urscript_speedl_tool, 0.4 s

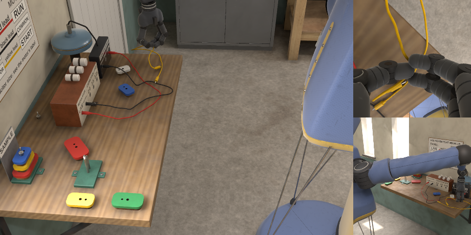R -142 990 1684, 2 100 -1, 84 -1 54, 0, tips 0 -8 159, 15 4 160, -15 4 161. Base. Camera 1057, -3 64 77, 100 4 0

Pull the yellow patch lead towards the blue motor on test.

speedl(in_tool([0.129, -0.071, 0.125, 0.02, 0.00, -0.04]), a=5)
rq_move(255)
set_thumb([0.000, 0.000, 0.000])
set_index([0.000, 0.000, 0.000])
set_middle([0.000, 0.000, 0.000])
set_base([0.000, 0.000, 0.000])
